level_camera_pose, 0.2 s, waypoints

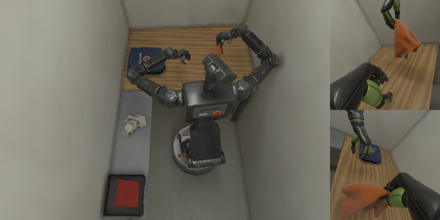R 322 1126 1090, -2 100 3, -80 -4 60, 0, tips 14 40 126, 22 53 127, 5 54 128, -12 47 122, -28 48 109. L 83 1216 1041, 25 97 -1, -62 15 -77, 30, tips 15 -24 124, 21 -69 125, 4 -70 125, -12 -70 122, -28 -72 109. Base. Camera 1489, -6 89 45, 100 7 0
R581781523498600503420496560000t500500500i500500500m500500500r500500500l500500500 L521804510525597499438515423030t500500500i500500500m500500500r500500500l500500500 B500500500

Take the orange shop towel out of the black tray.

R578779523496600505426494566000t506542479i496476489m500483491 L517804511531595493441513420030
